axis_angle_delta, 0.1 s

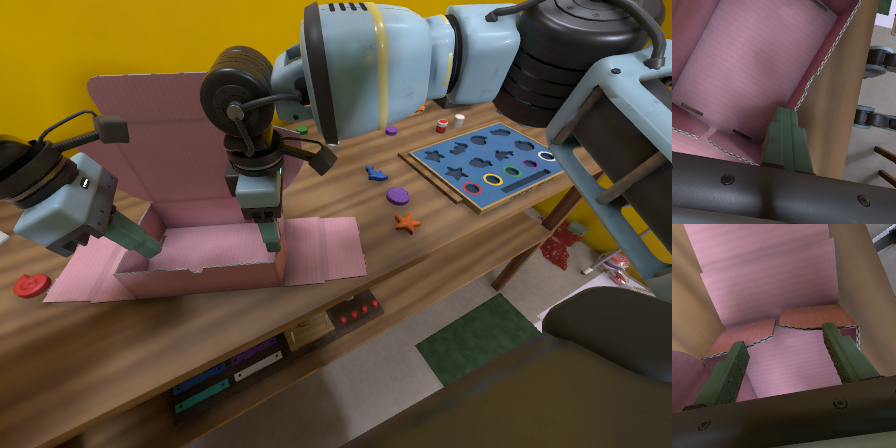R 525 -61 77, 1 0 -100, -95 32 -1, 72. L 526 109 109, -7 -33 -94, -100 0 8, 0. Base. Head -24 48. Camera 216 -31 405, 61 -27 -74, -41 -91 0

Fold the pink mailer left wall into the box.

right position: 0.2 -0.1 -0.8; rotation: -0.03 0.43 -0.90 0.2
left position: 2.9 4.2 -0.3; rotation: 0.26 0.11 0.96 17.3
base: 0.0 0.0 0.0
